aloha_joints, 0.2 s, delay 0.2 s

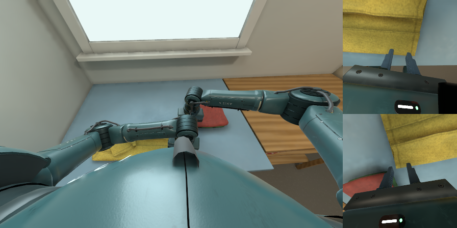R joints 75 22 -99 94 -105 76 71, 427 -50 58, -1 1 -100, -7 100 1, 36. L joints 44 11 -77 112 47 -108 84, 287 -21 65, 1 2 -100, -9 -100 -2, 34. Torso joints 444. Base. Head 5 52. Camera 104 7 565, 61 5 -79, 9 -100 0
[0.765, 0.185, -1.346, 1.950, 0.818, -1.879, 1.461, 0.31, 1.308, 0.385, -1.727, 1.642, -1.830, 1.334, 1.237, 0.32, 0.444, 0.000, 0.000, 0.000, 0.088, 0.907]

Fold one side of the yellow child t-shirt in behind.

[0.820, 0.097, -1.435, 1.836, 0.844, -1.798, 1.647, 0.33, 1.300, 0.380, -1.731, 1.634, -1.838, 1.326, 1.237, 0.32, 0.445, 0.000, 0.000, 0.000, 0.089, 0.906]
